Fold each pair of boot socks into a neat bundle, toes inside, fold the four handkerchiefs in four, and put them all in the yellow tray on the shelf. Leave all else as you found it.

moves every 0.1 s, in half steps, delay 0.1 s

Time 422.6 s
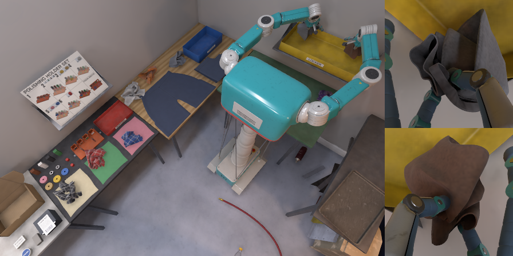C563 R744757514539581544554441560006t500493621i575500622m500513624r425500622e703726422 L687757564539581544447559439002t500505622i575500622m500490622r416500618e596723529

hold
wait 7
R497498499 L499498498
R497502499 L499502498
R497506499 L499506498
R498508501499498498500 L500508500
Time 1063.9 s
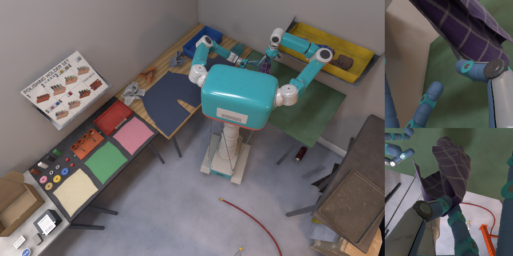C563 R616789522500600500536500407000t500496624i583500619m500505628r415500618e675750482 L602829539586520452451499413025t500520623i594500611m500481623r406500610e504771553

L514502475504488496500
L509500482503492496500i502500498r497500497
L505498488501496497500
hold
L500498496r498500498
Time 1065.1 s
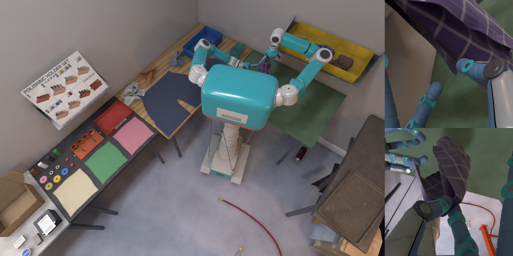C563 R616789522500600500536500407000t500496624i583500619m500505628r415500618e675750482 L606830534590518460458503409026t500520624i592500612m500480623r406500611e500777552

L515500490
L518502491i502500498
L517504489i502500498
L517502489
L515500490
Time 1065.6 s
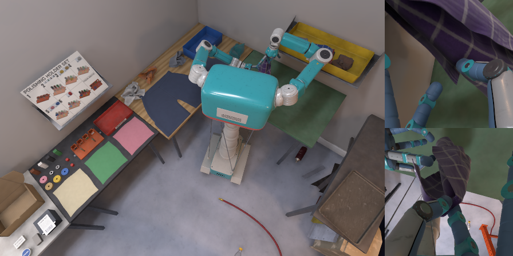C563 R616789522500600500536500407000t500496624i583500619m500505628r415500618e675750482 L610832532590518460459503409026t500520624i590500614m500480623r406500611e503780551

L512500492i504500497
L508500494
L504500496i504500496
Li503500497
Li503500497
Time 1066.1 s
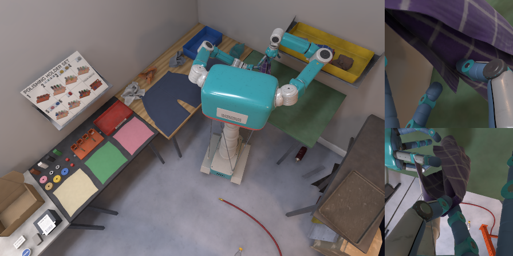C563 R616789522500600500536500407000t500496624i583500619m500505628r415500618e675750482 L613832531590518460459503409026t500520624i592500612m500480623r406500611e506781551

Li502500498
Li502500498
hold
hold
hold
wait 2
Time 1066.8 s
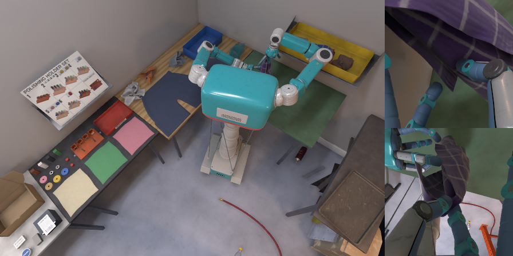C563 R616789522500600500536500407000t500496624i583500619m500505628r415500618e675750482 L613832531590518460459503409026t500520624i590500614m500480623r406500611e506781551

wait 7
Lt500494500i506500495m500505500
hold
Lt500494500m500505500
Lt500494500i503500497m500506500
Lt500494500m500505500
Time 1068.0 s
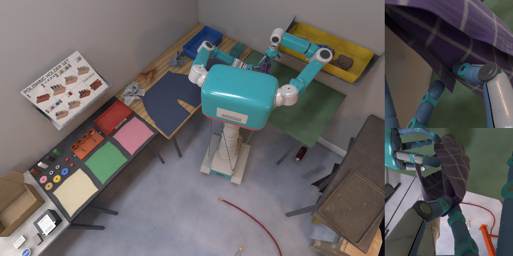C563 R616789522500600500536500407000t500496624i583500619m500505628r415500618e675750482 L613832531590518460459503409016t500514624i595500610m500485623r406500611e506781551

Lt500494500m500506500
Lt500494499m500506499
Lt500494499m500506499
Lt500494500m500506500
Lt500495500m500505500
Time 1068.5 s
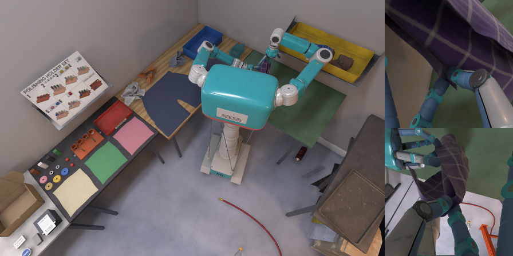C563 R616789522500600500536500407000t500496624i583500619m500505628r415500618e675750482 L613832531590518460459503409001t500506623i593500611m500492623r406500611e506781551

Lt500494499m500508501
Lm500509500
Lt500492496m500511495
Lt500486492i501500499m500520488r501500500
Lt500481488i498500502m500527482r503500503
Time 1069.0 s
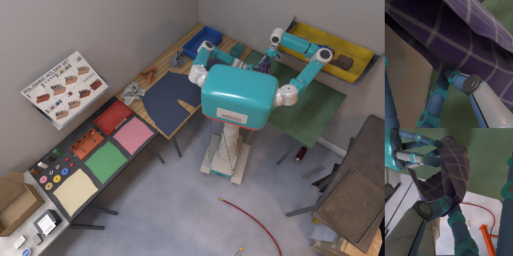C563 R616789522500600500536500407000t500496624i583500619m500505628r415500618e675750482 L613832531590518460459503409000t500504625i593500611m500493628r406500610e506781551

Li496500503m500528482r505500504
Li495500504r505500504
Li495500503
Li495500503r504500503
Li496500503
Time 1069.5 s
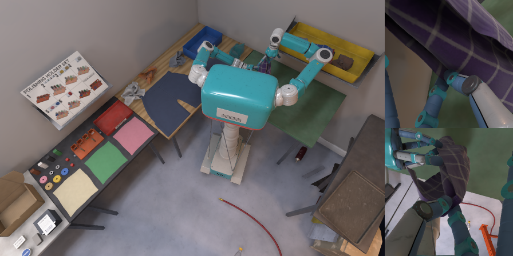C563 R616789522500600500536500407000t500496624i583500619m500505628r415500618e675750482 L613832531590518460459503409000t500502624i588500616m500494627r412500616e506781551

Li494500503
Li496500503
Li498500501
Li498500501
Li502500499
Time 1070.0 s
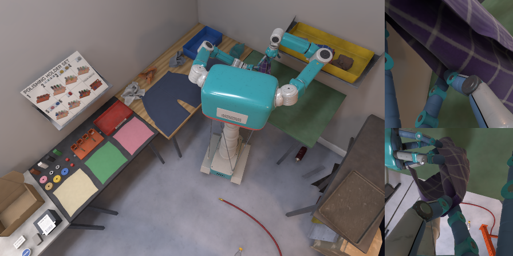C563 R616789522500600500536500407000t500496624i583500619m500505628r415500618e675750482 L613832531590518460459503409000t500502624i582500619m500494627r415500617e506781551

hold
hold
hold
hold
hold
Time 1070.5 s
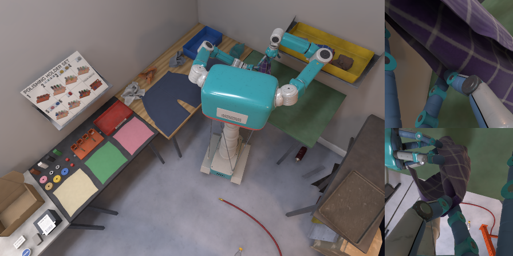C563 R616789522500600500536500407000t500496624i583500619m500505628r415500618e675750482 L613832531590518460459503409000t500502624i583500619m500494627r415500617e506781551

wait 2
R501496497 L497496499
R502496495 L496496500501500502500
L496494500
R504498494 L496492500502498504500
R504498494 L495492503503498505500
R504496491 L495490503503500505500
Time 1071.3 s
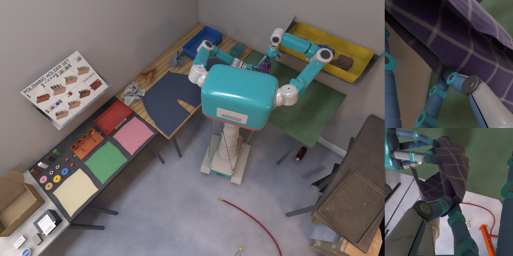C563 R617789521500600500536500407000t500496624i583500619m500505628r415500618e676750482 L612832531590519461460503409000t500502624i583500619m500494627r415500617e505780551

R506496490 L492490502503500505500
R507496487 L488488504504498507500
R509496487 L487484505503498510500
R511498486 L485480505504498512500
R512500485 L485478505505496513500
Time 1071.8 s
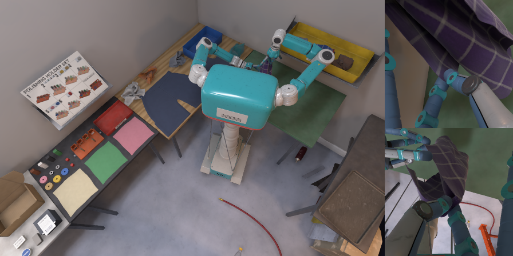C563 R618789519500600500536500407000t500496624i583500619m500505628r415500618e678749479 L609829533589526462460503408000t500502624i583500619m500494627r415500617e503774553

R512500483 L483476506505496515500
R512500480500498500500 L481472507506498517500
R512502480 L481468507507498519500
R515504481 L481466507505496520500
R515506481 L480462505506496521500
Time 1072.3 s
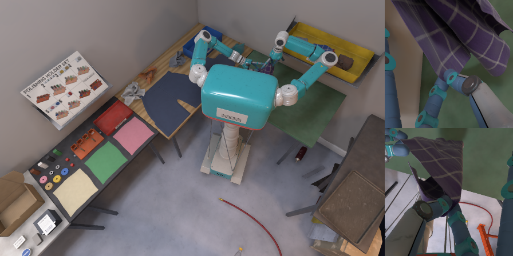C563 R622790515500600500537500407000t500496624i583500619m500505628r415500618e681750475 L605824535585541466462502407000t500502624i583500619m500494627r415500617e502759554

R513508482 L480458505506496521500
R512508483 L481454503506496521500
R512510483500498500500 L483454502507496523500
R510512484 L485452501509496522500
R509514487 L487452497509496522500
